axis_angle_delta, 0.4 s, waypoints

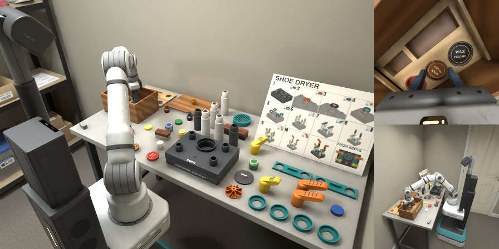R 501 453 43, 0 1 -100, 45 89 1, 56. Base. Camera -309 -631 752, 62 55 -55, 64 -77 -4

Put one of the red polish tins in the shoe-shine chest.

position: -1.1 -0.9 5.3
